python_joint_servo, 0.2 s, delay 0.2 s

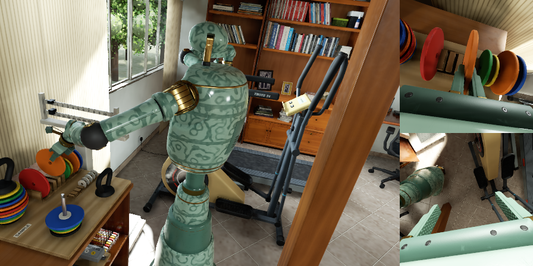R joints 102 25 72 114 34 121 -4, 86 -598 465, 0 0 -100, 0 -100 0, 110. L joints 58 49 -79 85 52 -60 -99, 576 339 188, 58 10 -81, 21 -98 3, 10. Torso joints 527. Base. Camera -352 1074 853, 29 -87 -41, -92 -37 12
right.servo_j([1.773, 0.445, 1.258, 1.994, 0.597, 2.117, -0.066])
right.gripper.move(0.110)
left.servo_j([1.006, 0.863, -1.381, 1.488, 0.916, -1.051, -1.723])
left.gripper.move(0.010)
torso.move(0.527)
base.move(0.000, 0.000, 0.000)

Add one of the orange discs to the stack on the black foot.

right.servo_j([1.773, 0.449, 1.259, 1.992, 0.599, 2.116, -0.068])
left.servo_j([0.839, 1.088, -1.237, 1.861, 0.648, -1.078, -1.126])
left.gripper.move(0.000)
